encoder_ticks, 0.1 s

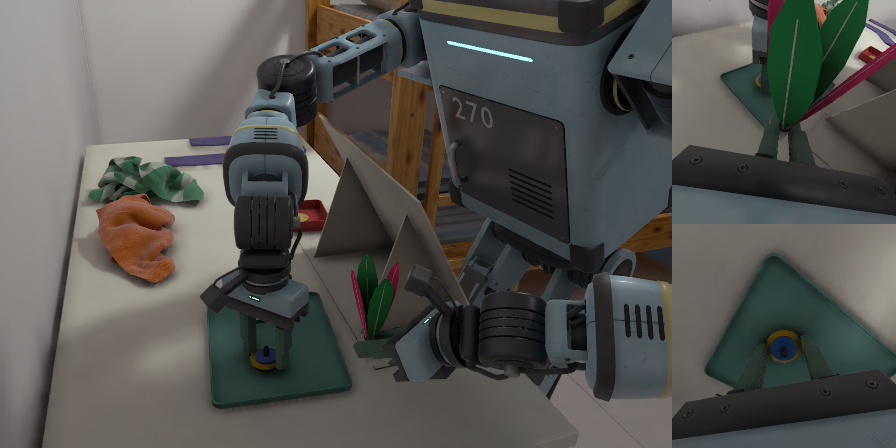R joints 99 -1 -104 59 -95 72 -148, 536 24 27, 0 0 -100, 50 -87 0, 45. L joints 59 60 -66 113 97 -27 -46, 442 143 85, 28 -80 -53, -94 -34 1, 13. Torso joints 444. Base. Camera 807 608 549, -49 -75 -44, -85 53 4
3170,2039,869,2719,961,2863,368,45,2721,2726,1293,3332,3146,1743,1525,13,444,0,0,2048

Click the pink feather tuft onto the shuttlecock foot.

3170,2039,868,2718,961,2862,367,60,2721,2726,1293,3332,3146,1743,1525,0,444,0,0,2048
